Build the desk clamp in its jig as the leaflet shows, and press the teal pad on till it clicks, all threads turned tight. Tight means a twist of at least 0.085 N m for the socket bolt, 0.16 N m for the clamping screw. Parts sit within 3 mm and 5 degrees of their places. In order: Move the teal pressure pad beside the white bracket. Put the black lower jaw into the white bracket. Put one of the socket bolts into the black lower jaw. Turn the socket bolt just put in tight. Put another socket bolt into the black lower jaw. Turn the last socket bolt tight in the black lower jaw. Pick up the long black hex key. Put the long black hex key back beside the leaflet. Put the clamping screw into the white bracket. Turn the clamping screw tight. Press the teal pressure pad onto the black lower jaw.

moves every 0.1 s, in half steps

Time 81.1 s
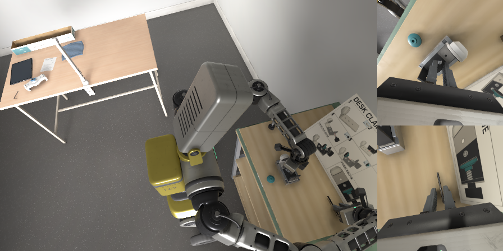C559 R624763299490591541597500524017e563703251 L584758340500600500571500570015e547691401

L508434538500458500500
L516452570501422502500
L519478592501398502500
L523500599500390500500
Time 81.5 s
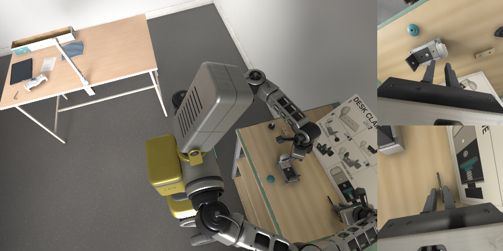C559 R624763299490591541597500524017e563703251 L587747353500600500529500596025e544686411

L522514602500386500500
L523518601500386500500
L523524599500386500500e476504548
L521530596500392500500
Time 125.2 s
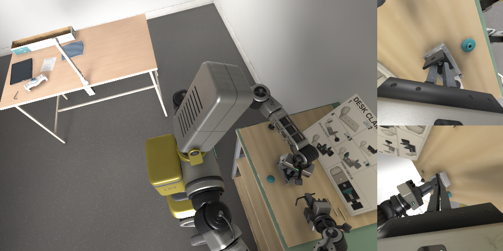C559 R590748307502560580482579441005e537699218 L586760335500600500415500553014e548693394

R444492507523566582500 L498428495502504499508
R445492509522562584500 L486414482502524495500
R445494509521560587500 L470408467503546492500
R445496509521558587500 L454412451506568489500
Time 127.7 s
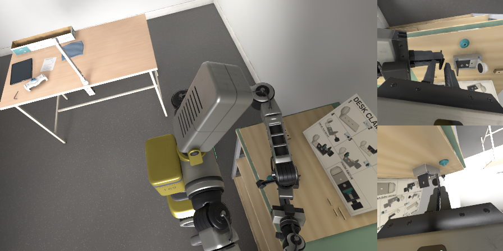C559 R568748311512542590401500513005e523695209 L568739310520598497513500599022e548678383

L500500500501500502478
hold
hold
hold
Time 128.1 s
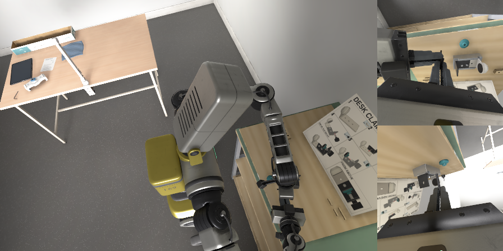C559 R568749311512542590401500513005e523695209 L568739310519598498513500599005e548678383

hold
hold
R500500500500500500517
hold
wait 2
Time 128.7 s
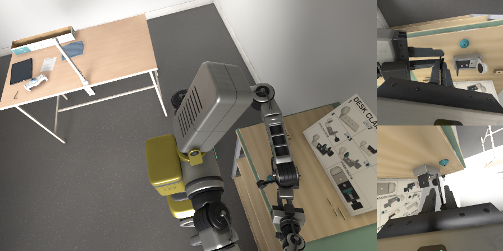C559 R568749311512542590401500513022e523695209 L568739310519598497513500599005e548678383

L501500506
L502500514
L505494531499498498500
L510484546500496500500
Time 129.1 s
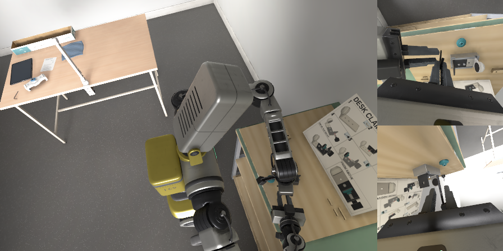C559 R568749311512542590401500513022e523695209 L568739313520598497512500599005e548677386

L516462550500490500500
L524432544500482500500
L534426542502470499500
L548446549502456499500
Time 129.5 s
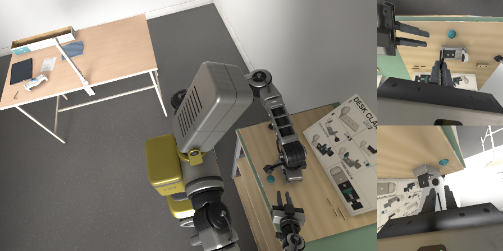C559 R568748311512542590401500513022e523695209 L574726325520598501495500600005e547671394

L553490551500452500500
L546542545500458500500
L535572535502470499500
L523574522502480499500
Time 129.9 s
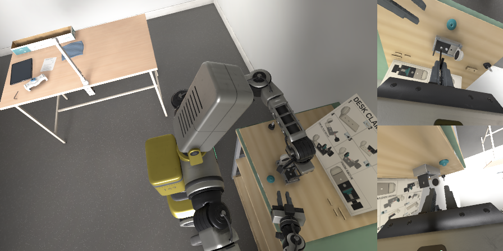C559 R568749311512542590401500513022e523695209 L584735334519598507467499595005e547674396

L513558514500488500500
L505538506
L503520501499498498500
L499508498
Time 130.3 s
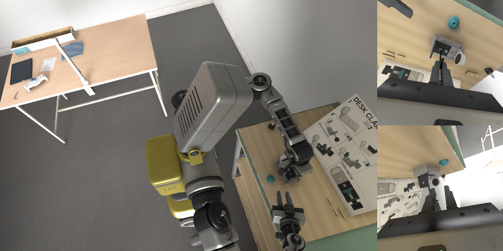C559 R568749311512542590401500513022e523695209 L585742335519598508463500593005e547679397

hold
L500500500
hold
hold
L502502499499500503500
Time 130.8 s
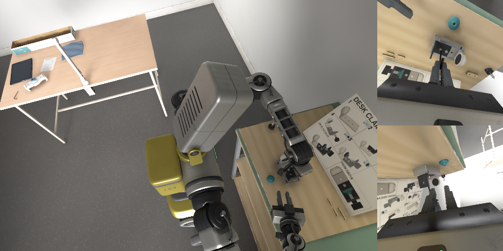C559 R568749311512542590401500513022e523695209 L585742335519598508464500593005e547679397

hold
L502504499
L499504498
L500506500
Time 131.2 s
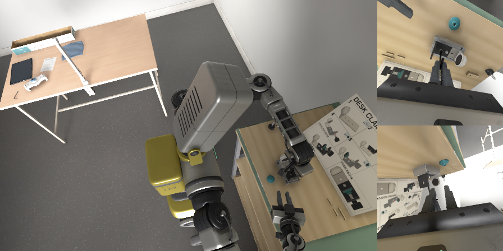C559 R568749311512542590401500513022e523695209 L585743334518598507463500593005e548679396

L500506500
L500506500
L500506500
L500506500
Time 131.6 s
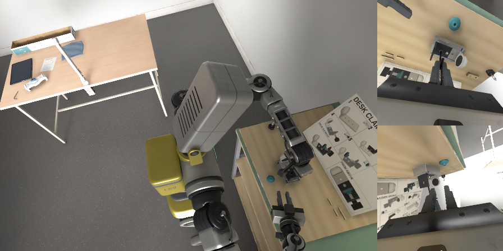C559 R568749311512542590401500513022e523695209 L585744334518598507463500593005e548680396

L500504500500508500500
L500502500500524500500
L501502502500538500500
L501502502500546500500
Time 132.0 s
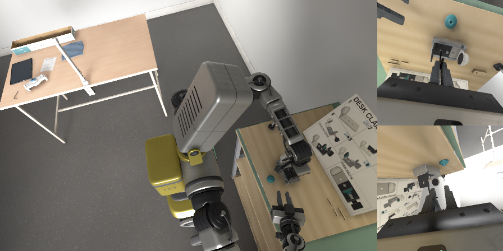C559 R568748311512542590401500513022e523695209 L585744335519598504482500598005e547680398

L501502502500544500500
L500502500500540500500
L500502500500534500500
L500502500500524500500
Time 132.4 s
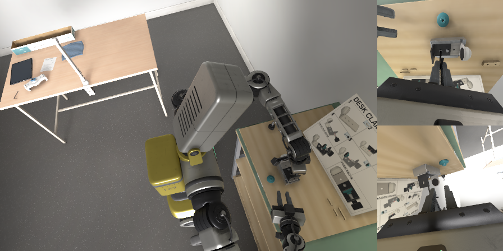C559 R568749311512542590401500513022e523695209 L585744335520598499508500600005e547681401

L500502500500502500500
L500502500500474500500
L500500500500464500500
hold
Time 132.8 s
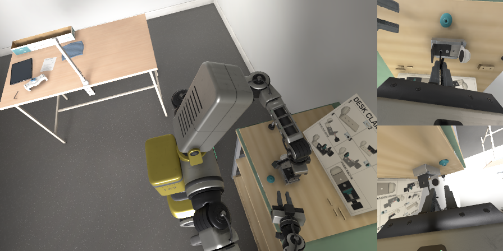C559 R568749311512542590401500513022e523695209 L585744335520598502493500600005e547680400

L500496500
L500494500
L500490500
L500488500
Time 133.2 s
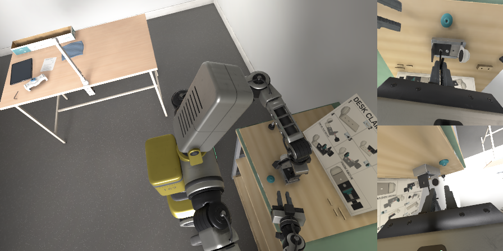C559 R568749311512542590401500513022e523695209 L585743335520598502493500600005e547680400

L502488499
hold
L500498500
hold
hold
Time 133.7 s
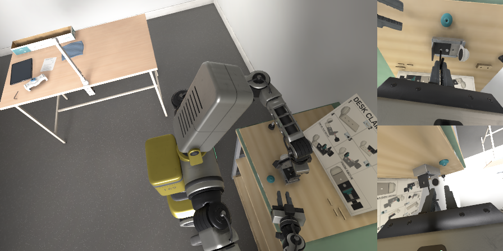C559 R568749311512542590401500513022e523695209 L585742335520598502493500600005e547679400

L498498510500516500500
L496498520498532501500
L495498522498536501500
L496500520500532500500
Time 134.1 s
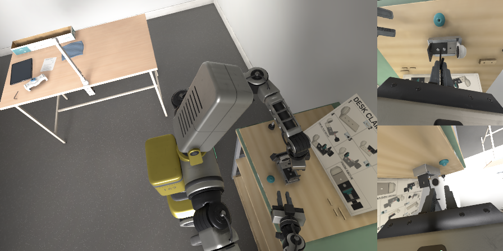C559 R568748311512542590401500513022e523695209 L584742338519598498511500599005e546679405

R500500500 L496502515500526500500
L496502511500520500500
L499502507500510500500
hold
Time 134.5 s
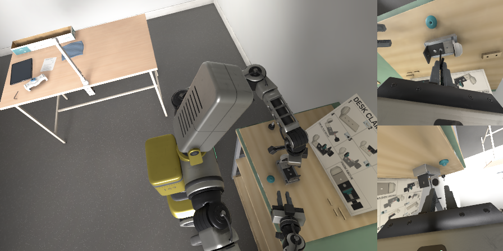C559 R568748311512542590401500513022e523695209 L584742340519598495525500597005e545680409

L500500500
hold
hold
L500502500502502499500
L502506499
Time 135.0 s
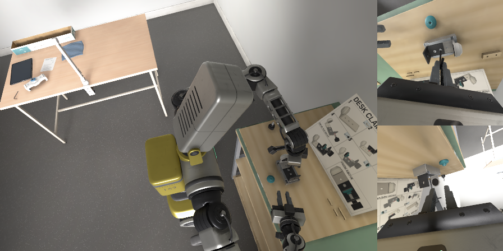C559 R568748311512542590401500513022e523695209 L584742340519598495526499597005e545680409

L502508499
L499508498
L499506498
L500506500
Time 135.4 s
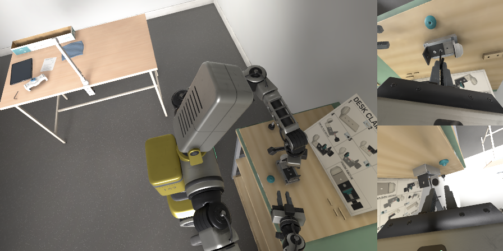C559 R568748311512542590401500513022e523695209 L584744340519598495526499597005e545680408

L500506500
L500506500500502500500
L500504500500516500500
L501502502500532500500
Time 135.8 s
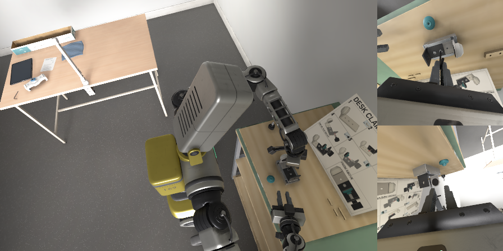C559 R568748311512542590401500513022e523695209 L584744340519598494534499594005e545681409

L501502502500544500500
L501502502500546500500
L501502502500542500500
L501502502500536500500
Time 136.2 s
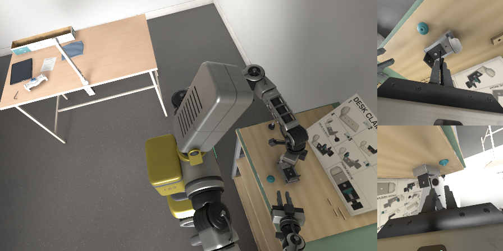C559 R568748311512542590401500513022e523695209 L584744341516598488561500580005e544682411

L503502501500528500500
L502502499500516500500
L500502500500488500500
L499500498500464500500
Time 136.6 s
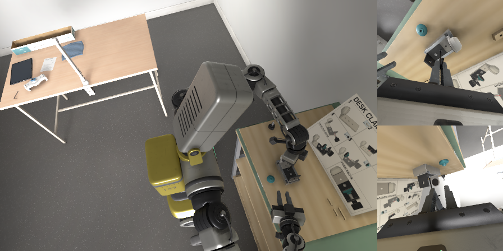C559 R568748311512542590401500513022e523695209 L584744341516598488561500579005e544682412

L500500500500470500500
L500498500500488500500
L500494500
L500490500
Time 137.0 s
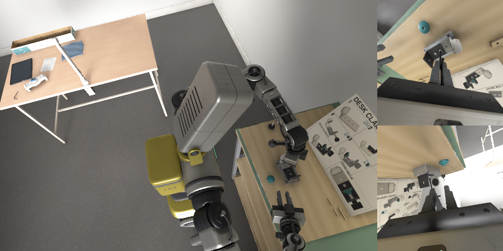C559 R568748311512542590401500513022e523695209 L584744340517598490553500585005e544682411

L500488500
L500488500e498484501
Le498486501
hold
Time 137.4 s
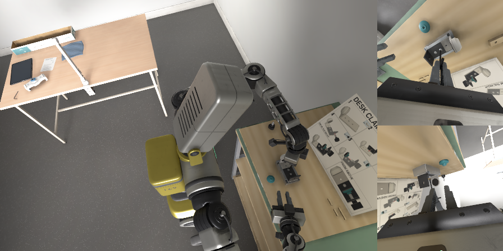C559 R568749311512542590401500513022e523695209 L584742341517598490553500585005e544679411

hold
L500488500
L498476496500498500500
L485470476500488500500
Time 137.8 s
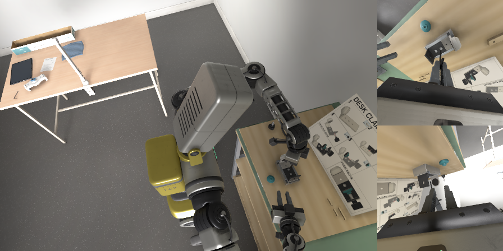C559 R568748311512542590401500513022e523695209 L584739340517598490552500586005e544678411

L468472453500474500500
L451486430500462500500
L443502416500454500500
L446514419500458500500
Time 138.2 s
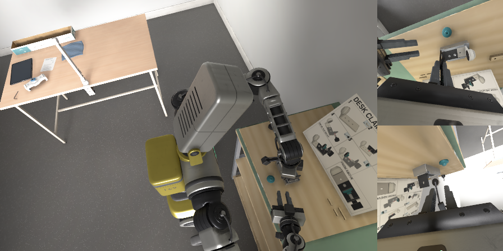C559 R568748311512542590401500513022e523695209 L573737324519598496526499597005e546674399

L456520432498466501500
L474514448498480501500
L489506461
L495500469
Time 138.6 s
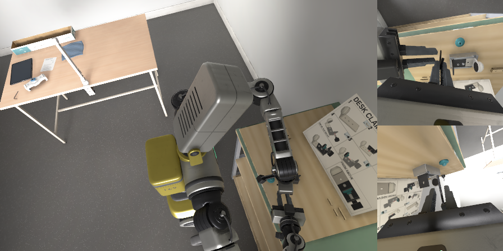C559 R568748311512542590401500513022e523695209 L568739314520598498514500599005e548675387

L496500476
L499500483
R500500500500500500478 L499500487
hold
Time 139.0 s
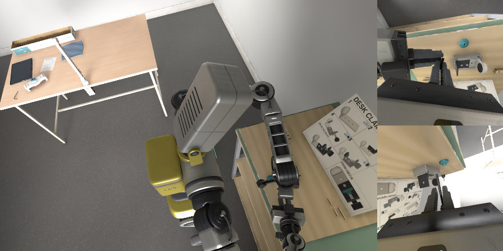C559 R568748311512542590401500513005e523695209 L568739310520598497514500599005e548676383

hold
hold
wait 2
L500500500500500500516
hold
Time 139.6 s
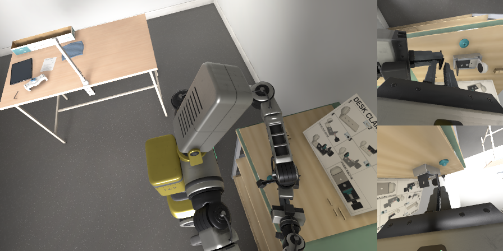C559 R568748311512542590401500513005e522695209 L568739310520598497514500599021e548676383

hold
hold
L500494500
L498484501
L494468507496496502500
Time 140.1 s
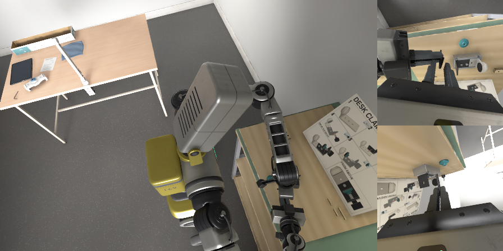C559 R568749311512542590401500513005e523695209 L568738310520598498514500599021e547675383

L488454518493488503500
L492460545484472507530
L498482580470450516500
R501494502 L505504603461436520500
